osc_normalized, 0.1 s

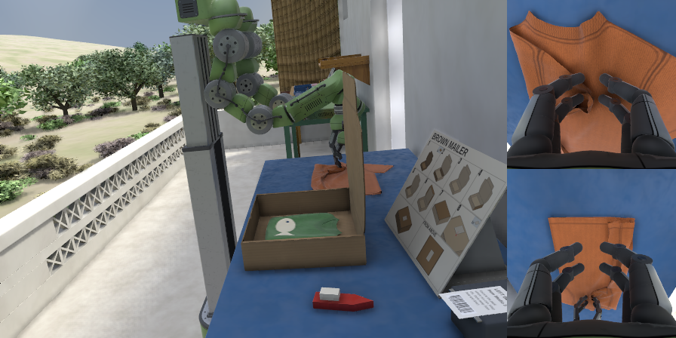R 444 -203 145, 0 0 -100, -100 0 0, 25, tips 19 -20 147, 18 20 146, -18 20 147, -18 -20 147. L 457 91 22, -21 0 -98, 98 0 -21, 21, tips 18 19 147, 18 -18 147, -18 -19 146, -18 19 146. Base. Camera 337 -1742 544, -14 95 -26, 99 12 -12

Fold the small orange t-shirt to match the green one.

[0.000, 0.000, 0.000, 0.000, 0.000, 0.000, 0.61, 0.000, 0.000, 0.000, 0.000, 0.000, 0.000, 0.000, 0.000, 0.000, 0.000, 0.000, 0.000, 0.001, 0.000, 0.016, 0.004, -0.011, -0.002, 0.65, 0.000, 0.000, 0.000, 0.000, 0.000, 0.000, 0.000, 0.000, 0.000, 0.000, 0.000, 0.000, 0.000, 0.000, 0.000]
